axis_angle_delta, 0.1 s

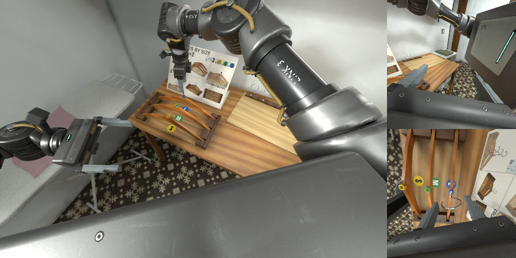R 663 -84 211, 0 0 -100, 94 -35 0, 62. L 299 131 347, -20 -97 -12, -98 21 -6, 110. Base. Camera 118 -15 644, 52 -12 -84, -22 -97 0

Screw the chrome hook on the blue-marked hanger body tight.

right position: 0.0 -0.1 0.0; rotation: 0.00 0.00 1.00 28.0
left position: 0.0 0.0 0.0
base: 0.0 0.0 0.0
